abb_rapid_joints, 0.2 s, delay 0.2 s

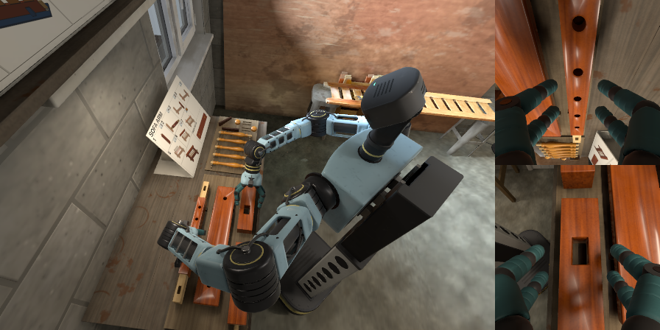R joints 69 -11 -89 73 -83 68 -147, 285 235 874, -40 40 -82, 71 71 0, 75, tips 19 -46 131, 19 46 131, -19 45 131, -19 -46 131. L joints 32 124 -70 114 -48 42 17, 298 500 890, 24 -24 -94, 71 71 0, 45, tips 19 31 131, 19 -31 131, -19 -31 131, -19 31 131. Torso joints 680. Base. Camera -46 569 1742, 44 -41 -80, -63 -77 5
T_ROB_R: MoveAbsJ [69.0,-11.2,-89.1,73.2,-83.1,67.5,-146.6], vmax, fine, tool0;
T_ROB_R: g_MoveTo 74.9;
T_ROB_R: Set_thumb [18.6,-45.5,131.1];
T_ROB_R: Set_index [18.6,45.5,131.0];
T_ROB_R: Set_middle [-18.6,45.5,131.0];
T_ROB_R: Set_ring [-18.6,-45.5,131.0];
T_ROB_L: MoveAbsJ [32.1,123.7,-69.9,113.6,-47.6,42.0,17.1], vmax, fine, tool0;
T_ROB_L: g_MoveTo 45.3;
T_ROB_L: Set_thumb [18.6,30.8,130.9];
T_ROB_L: Set_index [18.6,-30.7,131.1];
T_ROB_L: Set_middle [-18.6,-30.7,131.1];
T_ROB_L: Set_ring [-18.6,30.7,131.1];
Set_torso [679.6];
Set_base [0.0,0.0,0.0];

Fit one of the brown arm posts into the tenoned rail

T_ROB_R: MoveAbsJ [67.9,-11.4,-89.9,71.9,-83.4,66.9,-147.8], vmax, fine, tool0;
T_ROB_R: g_MoveTo 74.8;
T_ROB_R: Set_thumb [18.6,-46.1,130.7];
T_ROB_R: Set_index [18.6,45.2,131.2];
T_ROB_R: Set_middle [-18.6,45.2,131.2];
T_ROB_R: Set_ring [-18.6,-45.2,131.2];
T_ROB_L: MoveAbsJ [32.0,121.7,-71.4,112.2,-47.5,40.8,15.9], vmax, fine, tool0;
T_ROB_L: g_MoveTo 45.6;
T_ROB_L: Set_thumb [18.6,31.0,131.0];
T_ROB_L: Set_index [18.6,-31.0,131.1];
T_ROB_L: Set_middle [-18.6,-31.0,131.1];
T_ROB_L: Set_ring [-18.6,31.0,131.2];
Set_base [0.0,0.1,0.0];
